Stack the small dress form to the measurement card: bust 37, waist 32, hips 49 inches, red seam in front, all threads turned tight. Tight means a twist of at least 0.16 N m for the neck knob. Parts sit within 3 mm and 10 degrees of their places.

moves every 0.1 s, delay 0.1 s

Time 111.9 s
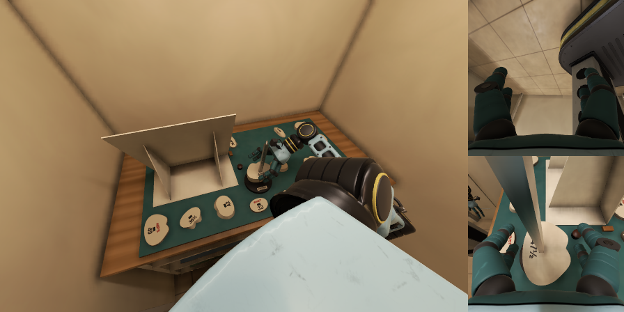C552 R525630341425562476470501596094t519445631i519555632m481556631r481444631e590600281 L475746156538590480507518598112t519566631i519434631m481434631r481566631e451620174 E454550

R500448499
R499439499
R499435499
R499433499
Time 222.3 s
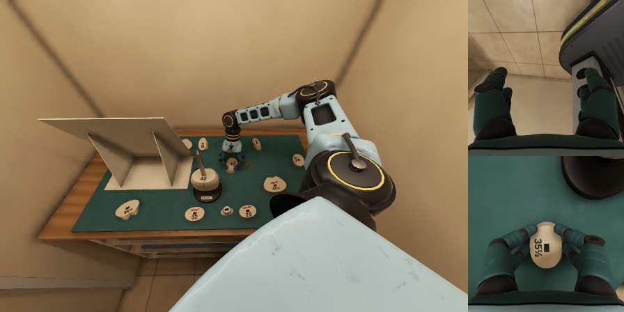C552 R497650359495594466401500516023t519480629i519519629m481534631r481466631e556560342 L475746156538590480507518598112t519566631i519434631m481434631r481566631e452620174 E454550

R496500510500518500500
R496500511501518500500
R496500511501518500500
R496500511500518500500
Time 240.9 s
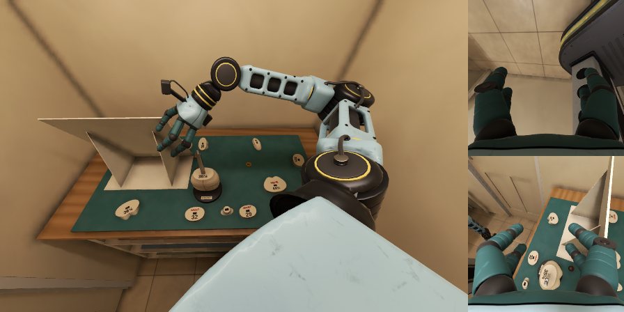C552 R456575324429562467463507593067t519458631i519542631m481541631r481459631e570558337 L475745156538590480507518598112t519566631i519434631m481434631r481566631e451620173 E454550

hold
B500500499
B502502491
B504506476
B507511459
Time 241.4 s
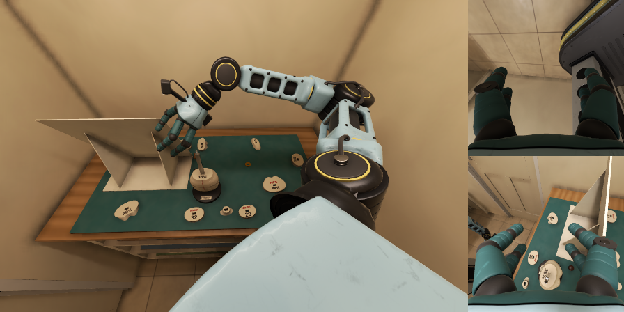C552 R456575324428561467463507593067t519458631i519542631m481541631r481459631e569558338 L475745156538590480507518598112t519566631i519434631m481434631r481566631e452620173 E454550

B510515445
B512518435
B513519430
B513518429
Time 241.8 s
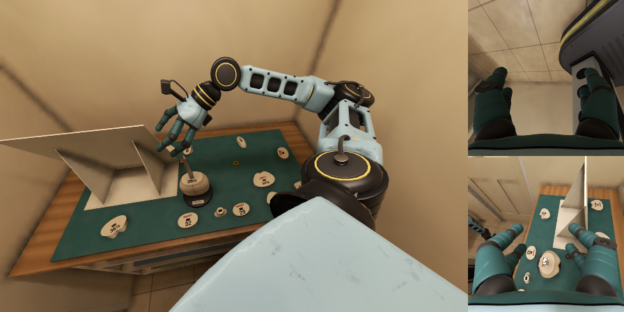C552 R456575324428561467463507593067t519458631i519542631m481541631r481459631e568558339 L475746156538590480507518598112t519566631i519434631m481434631r481566631e454620172 E454550

B513517434
B511515443
B508512456
B505507471
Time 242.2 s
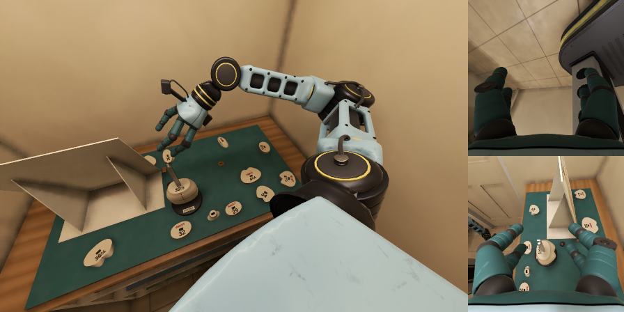C552 R456575324428561467463507593067t519458631i519542631m481541631r481459631e571558337 L475745156539590480507518598112t519566631i519434631m481434631r481566631e452620173 E454550

B502503486
B501503488
B501508476
B502514458
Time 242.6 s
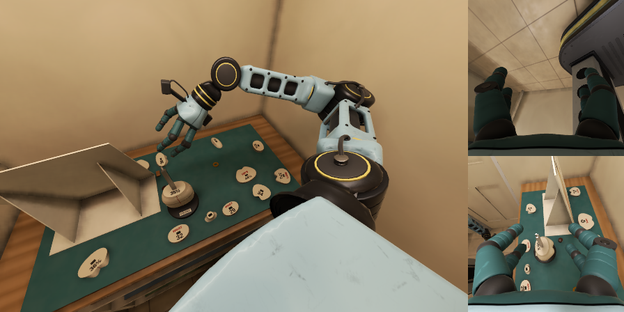C552 R456575323428561467463507593067t519458631i519542631m481541631r481459631e569558336 L474745155538590480507519598112t519566631i519434631m481434631r481566631e451620172 E454550

B504518444
B505521435
B505522430
B505522430
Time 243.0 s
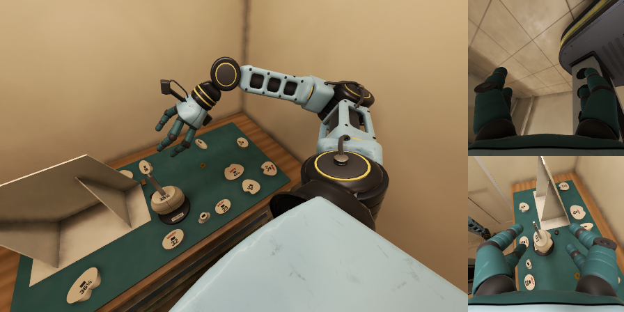C552 R456575324428561467463507593067t519458631i519542631m481541631r481459631e568558340 L475746156538590480507518598112t519566631i519434631m481434631r481566631e453620173 E454550

B505520436
B504517446
B502513460
B501508477
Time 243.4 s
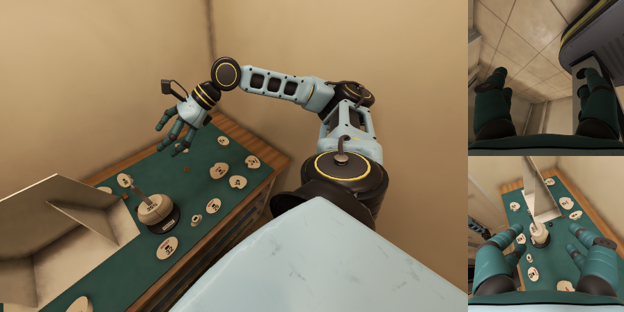C552 R456575324428561467463507593067t519458631i519542631m481541631r481459631e571558337 L475746156539590480507518598112t519566631i519434631m481434631r481566631e452620173 E454550

hold
hold
hold
hold
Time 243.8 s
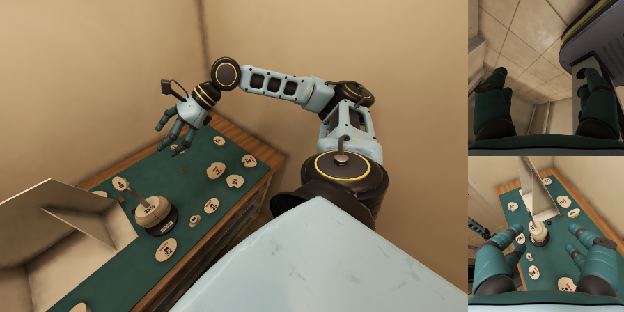C552 R456575324428561467463507593067t519458631i519542631m481541631r481459631e570558337 L475745156539590480507518598112t519566631i519434631m481434631r481566631e451620173 E454550

hold
hold
R497501487500499500500
R494502475501497500500
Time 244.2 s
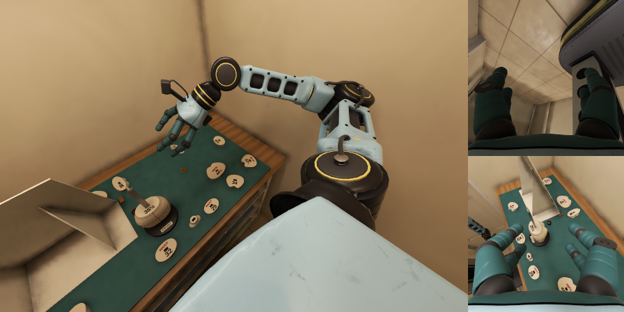C552 R456575323428561467463507593067t519458631i519542631m481541631r481459631e570558337 L475746156538590480507518598112t519566631i519434631m481434631r481566631e451620173 E454550

R490494460501495500500
R487486449502492501500
R485485441502491501500
R484493437502490501500
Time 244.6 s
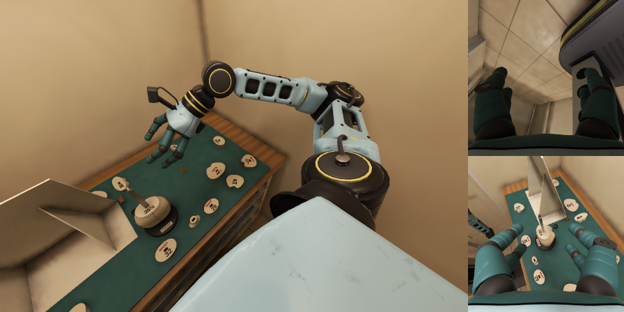C552 R453573309431562463456505590067t519458631i519542631m481541631r481459631e563559340 L475745156538590480507519598112t519566631i519434631m481434631r481566631e451620173 E454550

R484511438502490501500
R486529443501490501500
R488544450501491502500
R490554457501492501500e478522501
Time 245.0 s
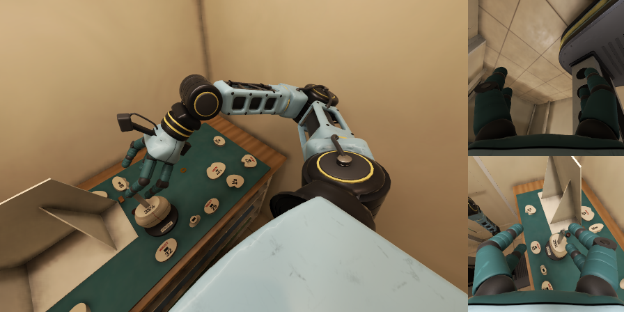C552 R448577292434562458448503585067t519458631i519542631m481541631r481459631e554562343 L475746156539590480507518598112t519566631i519434631m481434631r481566631e451620173 E454550

R492560464501493501500
R494564469501494501500
R495567473501495501500
R496569476501495501500
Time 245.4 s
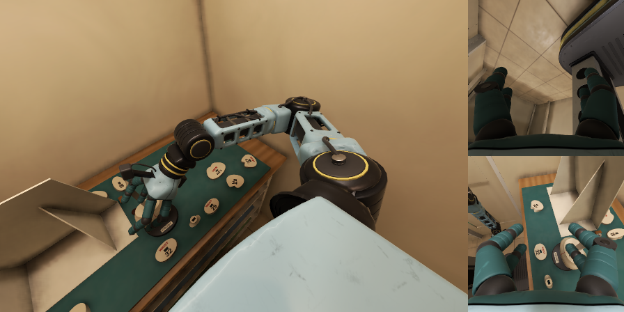C552 R445596280437562453442502581067t519458631i519542631m481541631r481459631e547570342 L475745156538590480507518598112t519566631i519434631m481434631r481566631e451620173 E454550

R497569478501495501500
R497570481501496500500
R498567484501496500500e492527489
R498563487501497500500e492523489
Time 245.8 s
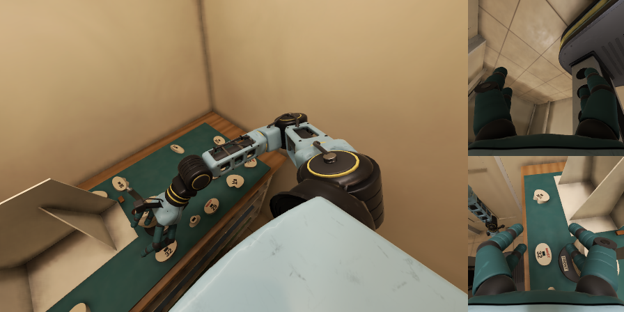C552 R444618273439561450437501578067t519458631i519542631m481541631r481459631e544581339 L475745156538590480507518598112t519566631i519434631m481434631r481566631e451620173 E454550

R499552490501497500500
R500540493
R501525497
R501512499501499500500
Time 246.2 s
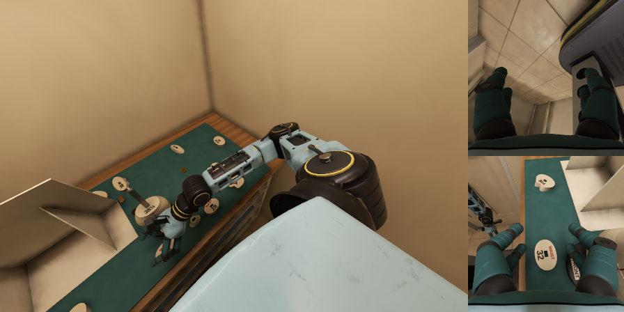C552 R443635270440562449435500576067t519458631i519542631m481541631r481459631e542588336 L475746156539590480507518598112t519566631i519434631m481434631r481566631e452620174 E454550

R501504500
hold
R501500500500500500500
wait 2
R501508499
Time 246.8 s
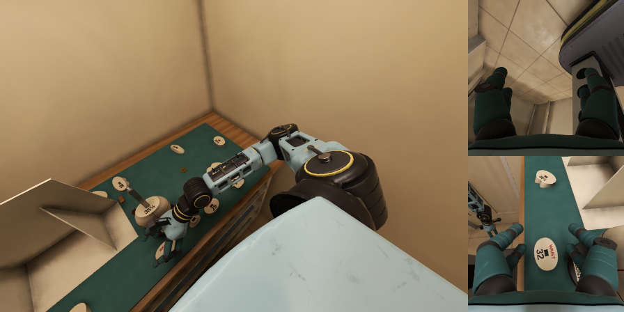C552 R443637270441562448434500575067t519458631i519542631m481541631r481459631e541589335 L475746156539590480507518598112t519566631i519434631m481434631r481566631e452620174 E454550

R502517499500500501500
R502526499
R502529499
R502527499
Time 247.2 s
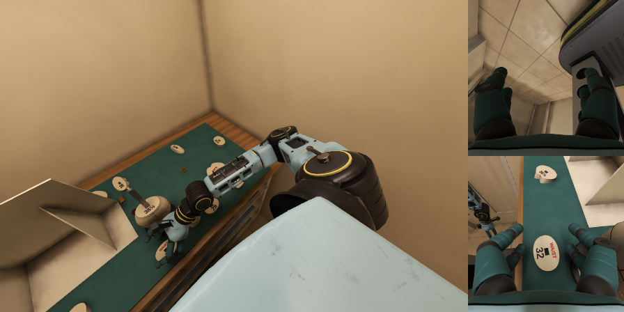C552 R444644270440561448434500575067t519458631i519542631m481541631r481459631e542591334 L475746156539590480507518598112t519566631i519434631m481434631r481566631e452620174 E454550

R501522499500500500500t500506500i500495500m500494500r500506500
R501515499t500512500i500489500m500488500r500512500
Rt500512500i500489500m500488500
Rt500512500i500488500m500488500r500512500
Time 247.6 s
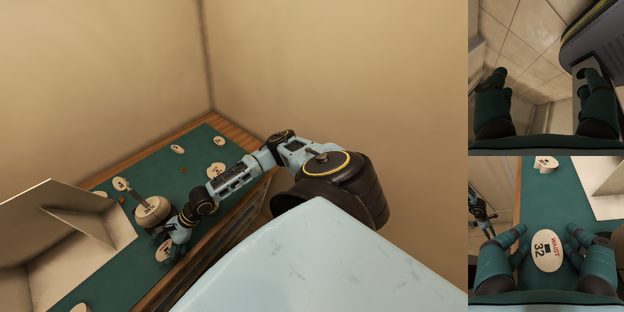C552 R444649270440561448434500575049t519468631i519534632m481533631r481466631e541593333 L475746156539590480507518598112t519566631i519434631m481434631r481566631e452620174 E454550

R501501500t500512500i500488500m500501500r500500499
Rt500513500i500487500
Rt500506499i500488499r500500499
Rt500505500i500493500
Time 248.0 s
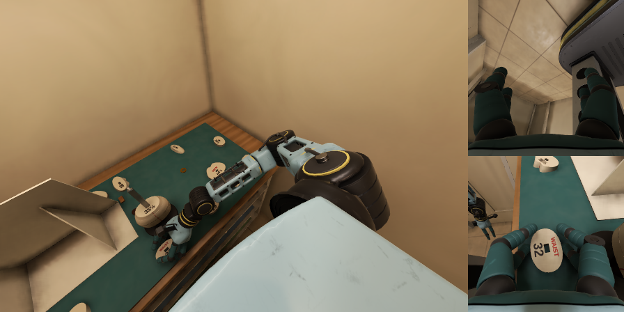C552 R444650270440561448434500575024t519481631i519521632m481534631r481466631e541593333 L475746156538590480507518598112t519566631i519434631m481434631r481566631e452620174 E454550

Rt500502499i500498499m500497499r500502500
R500499500t500505499i500495498m500492499r500508500
R500496500t500505498i500494497m500490498r500509499
R501492500i500494498m500490499r500510499
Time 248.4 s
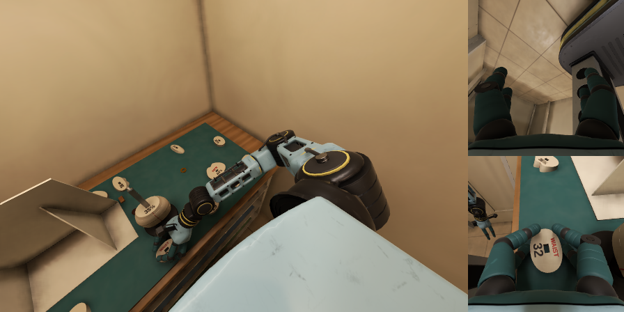C552 R444649270440561448434500575011t519487630i519514630m481532631r481466631e541593333 L475746156539590480507518598112t519566631i519434631m481434631r481566631e452620174 E454550

R501488500
R501486500
R501487500
R500490499
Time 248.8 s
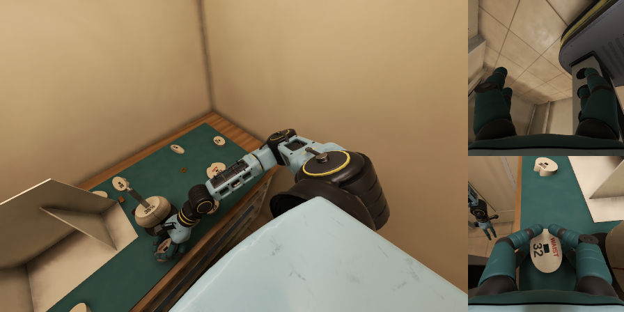C552 R444646270440561448434500575006t519488629i519511629m481532631r481466631e542592333 L475746156539590480507518598112t519566631i519434631m481434631r481566631e452620174 E454550

hold
hold
hold
hold
hold
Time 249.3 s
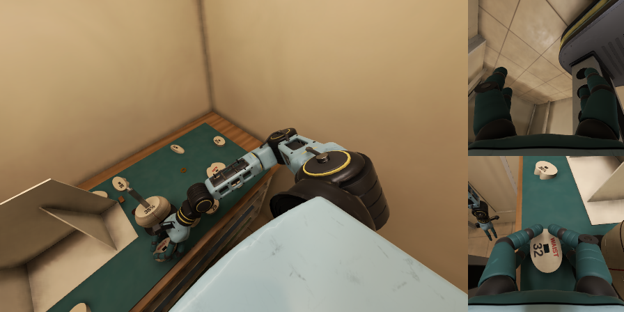C552 R444644270440561448434500575006t519488629i519511629m481532631r481466631e542592333 L475746156539590480507518598112t519566631i519434631m481434631r481566631e452620174 E454550

hold
R502500500
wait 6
R501486500
R502471500
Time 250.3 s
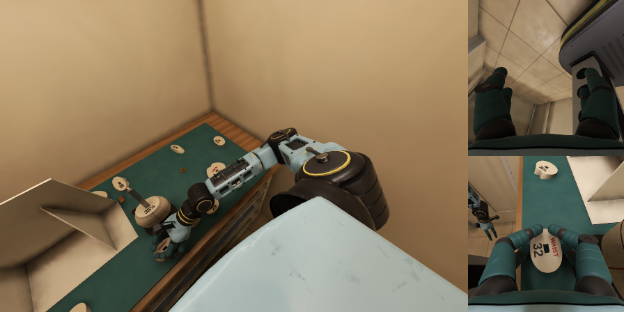C552 R444644270440561448434500575006t519488629i519511629m481532631r481466631e542591333 L475746156539590480507518598112t519566631i519434631m481434631r481566631e452620174 E454550

R503454502e504482511
R506442504e506476513
R508434507501500500500e508471515
R511431510e512468514
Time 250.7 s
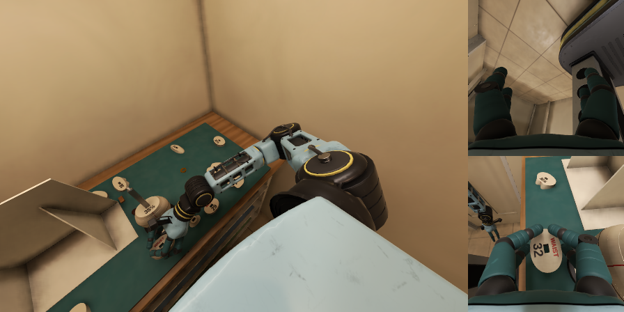C552 R445633271440561448434500576006t519488629i519511629m481532631r481466631e543587336 L475746156539590480507518598112t519566631i519434631m481434631r481566631e452620173 E454550

R514431515501500500500e516465513
R517432519501501500500
R519434524501501500500
R519436528502501499500
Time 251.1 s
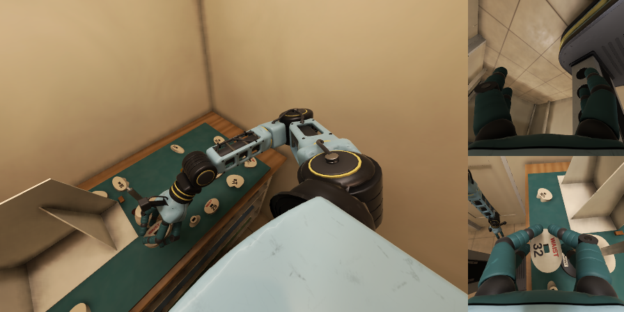C552 R448611275440562450435499576006t519488629i519511629m481532631r481467631e548576340 L475746156539590480507518598112t519566631i519434631m481434631r481566631e451620173 E454550

R516438534502501499500
R508442538503501499500
R489451539503501499500
R469461535504502499500
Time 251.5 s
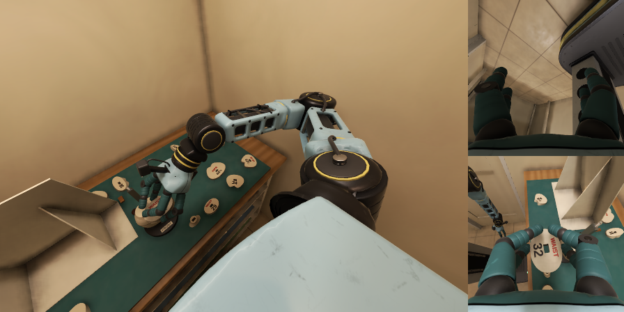C552 R453591286440564453436497577006t519488629i519511629m481532631r481467631e556565342 L475745156539590480507518598112t519566631i519434631m481434631r481566631e451620173 E454550

R452476525e452496509
R445489514503502500500 Le501500501
R450501505503502500500
R462507500503502500500
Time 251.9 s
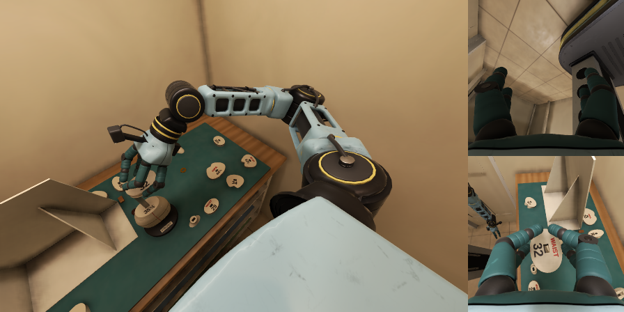C552 R441581295440566455437496578006t519488629i519511629m481532631r481467631e544563344 L475745156539590480507518598112t519566631i519434631m481434631r481566631e451620173 E454550

R478507498
hold
hold
hold
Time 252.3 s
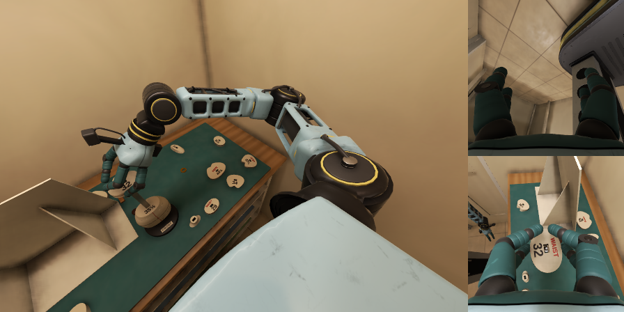C552 R432583295440568458438494579006t519488629i519511629m481532631r481467631e535564344 L475746156539590480507518598112t519566631i519434631m481434631r481566631e452620173 E454550

hold
hold
hold
R500500499497500501500
R499501500495500503500
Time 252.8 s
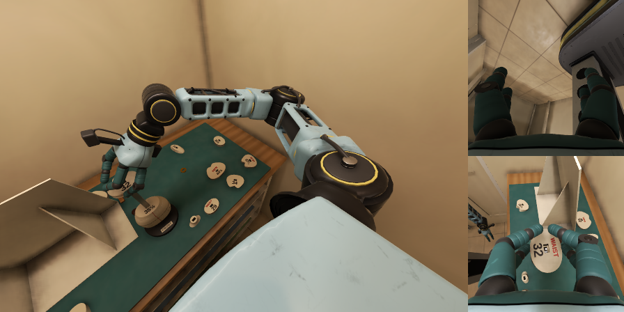C552 R431583295439568458439494579006t519488629i519511629m481532631r481467631e535564344 L475746156539590480507518598112t519566631i519434631m481434631r481566631e452620173 E454550

R499502500495500503500
R500503500
R501503500
R501504500499501500500
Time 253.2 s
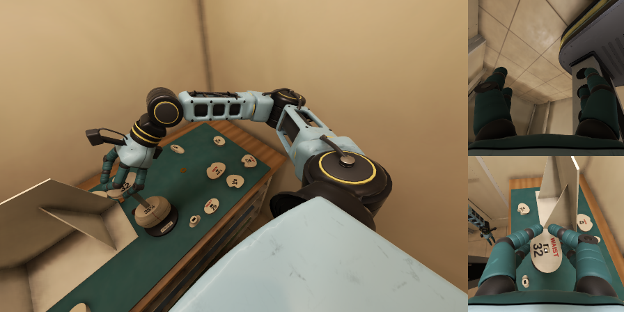C552 R431584295438564455439496579006t519488629i519511629m481532631r481467631e536565343 L475746156539590480507518598112t519566631i519434631m481434631r481566631e452620173 E454550

R501506499
R501509499
R501511499500500500500
R501512499
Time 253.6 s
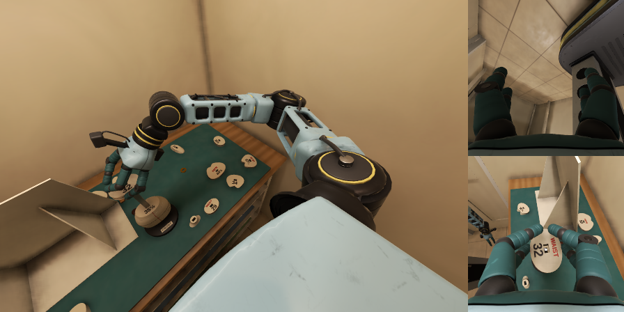C552 R431586295437564455439497579006t519488629i519511629m481532631r481467631e536566343 L475746156539590480507518598112t519566631i519434631m481434631r481566631e452620173 E454550

R501512499
R501512499
R501517500
R501525500
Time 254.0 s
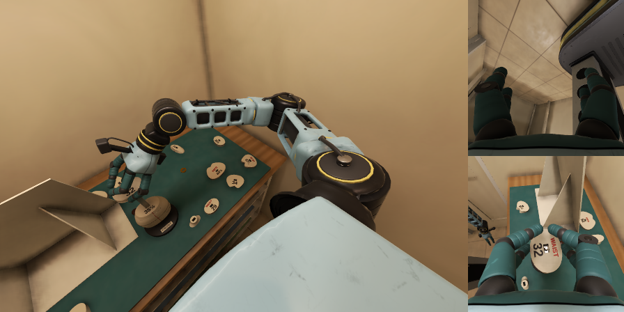C552 R431591295437564455439497579006t519488629i519511629m481532631r481467631e537569343 L475746156539590480507518598112t519566631i519434631m481434631r481566631e452620173 E454550

R501537500
R501547500
R501552499
R501550499
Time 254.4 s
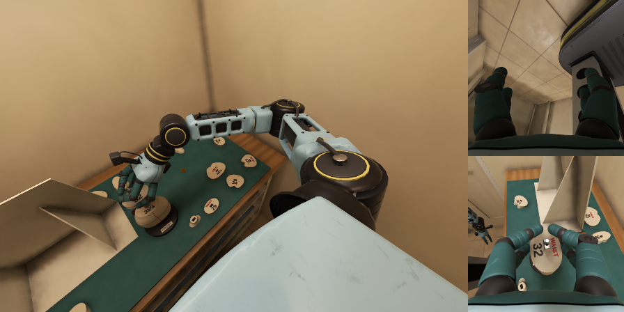C552 R431605296438564455439497579006t519488629i519511629m481532631r481466631e538574342 L475746156538590480507518598112t519566631i519434631m481434631r481566631e451620173 E454550

R501542499e502513496
R501531500
R501518500t500493501i500507501m500496499r500506499
Rt500480503i500521503m500504500r500498500
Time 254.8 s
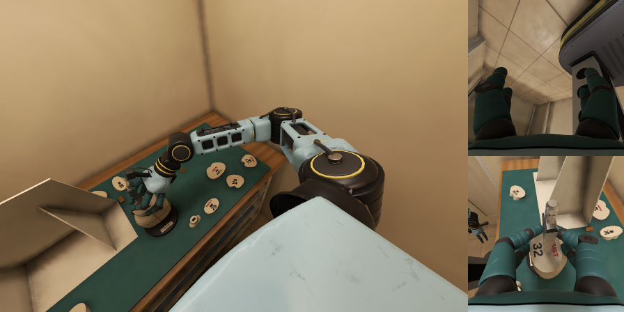C552 R431616295438564455439497579008t519487629i519512629m481532631r481466631e539578340 L475745156539590480507518598112t519566631i519434631m481434631r481566631e451620173 E454550

Rt500472502i500529502m500509500r500493500
Rt500478501i500524501m500510500r500492500
R501499499i500515500m500507500
Rr500497500
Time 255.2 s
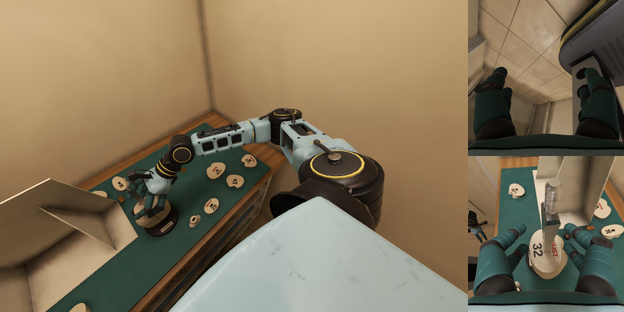C552 R431617296438564455439497579062t519460632i519539631m481541631r481459631e539578340 L475745156539590480507518598112t519566631i519434631m481434631r481566631e451620173 E454550

hold
hold
R508491505
R516483511
R526473519500501500500
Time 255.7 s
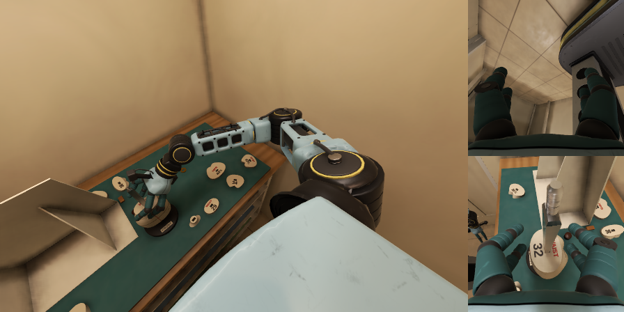C552 R431616296438564455439497579066t519459632i519541631m481541631r481458631e539577340 L475745156539590480507518598112t519566631i519434631m481434631r481566631e451620173 E454550

R531469525500503500500
R525473534500509500500
R515482543499516500500
R506493553499521500500
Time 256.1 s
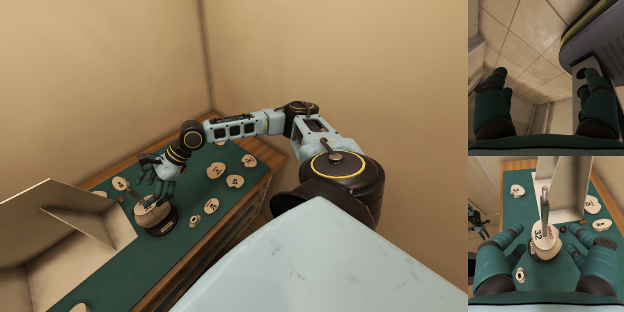C552 R439607303436564457442496582066t519459632i519541631m481541631r481458631e549572341 L475745156539590480507518598112t519566631i519434631m481434631r481566631e451620173 E454550

R501500560499523500500
R500505564499524500500
R501508566499524500500
R504510567500525500500
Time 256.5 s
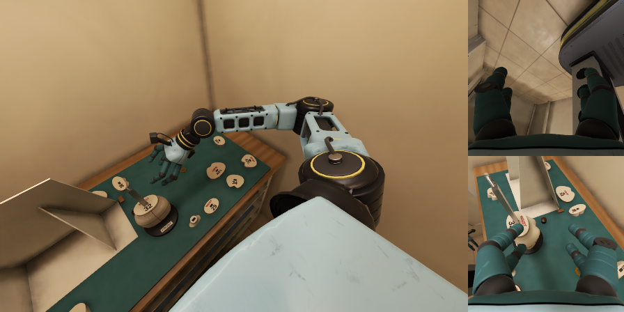C552 R440606322428563472463498593066t519459632i519541631m481542631r481458631e556569341 L475745156539590480507518598112t519566631i519434631m481434631r481566631e451620173 E454550

R507511567500525501500e510495498
R511512566500525501500e510495498
R514513566500525501500e508495498
R518515564500524500500
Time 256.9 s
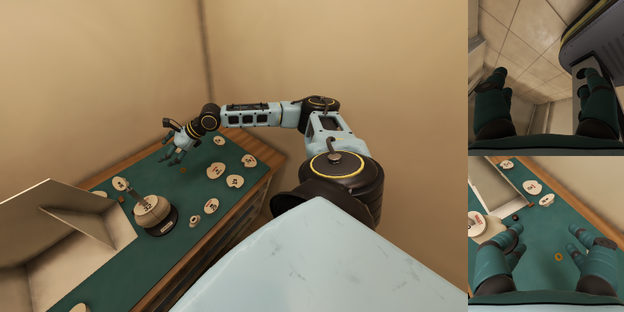C552 R441610344423563492489499599066t519459632i519541631m481542631r481458631e559568340 L475745156539590480507518598112t519566631i519434631m481434631r481566631e451620173 E454550

R521516563500525500500
R525517561499525501500
R529517558499525501500
R533518556500525501500
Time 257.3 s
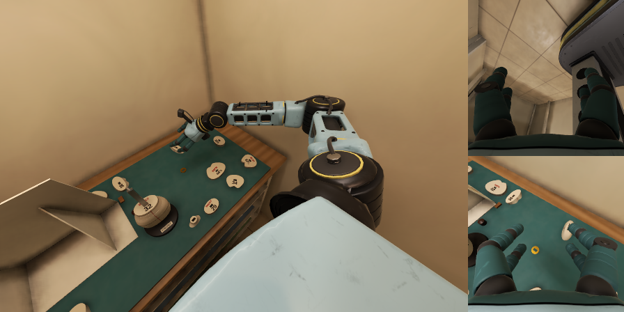C552 R447615365423563513516500599066t519459632i519541631m481542631r481458631e562568339 L475745155538590480507519598112t519566631i519434631m481434631r481566631e451620173 E454550

R537519553500525500500
R540520550500525500500
R542521547500525501500
R544522543500525501500
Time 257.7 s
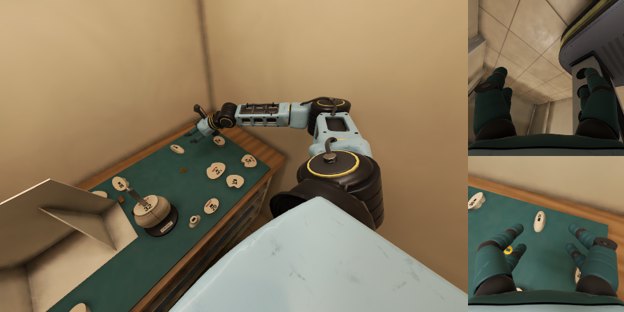C552 R458621384429562532542501591066t519459632i519541631m481542631r481458631e566568338 L475745155538590480507519598112t519566631i519434631m481434631r481566631e451620173 E454550

R545524539500525501500
R543525532500524501500
R538525525500522500500
R527522516501519500500
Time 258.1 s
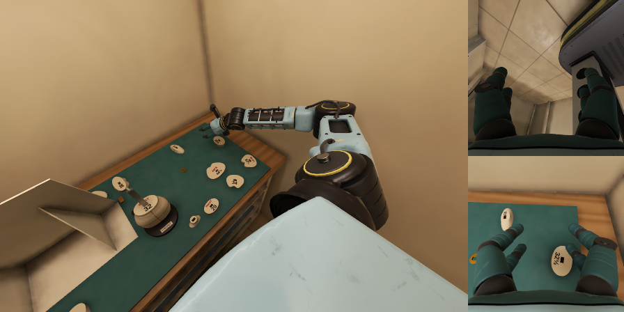C552 R473630399441562552567503574066t519459632i519541631m481542631r481458631e569570335 L475745155538590480507519598112t519566631i519434631m481434631r481566631e451620173 E454550

R518519509501515500500
R509512504
R504506501
hold
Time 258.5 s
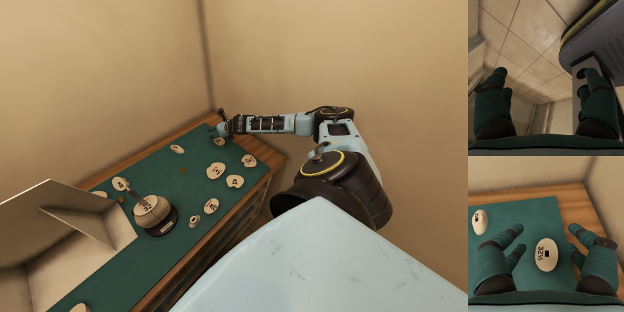C552 R479636402449561560578502563066t519459632i519541631m481542631r481458631e569573334 L475745155538590480507519598112t519566631i519434631m481434631r481566631e451620173 E454550

hold
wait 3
R499499498
hold
hold
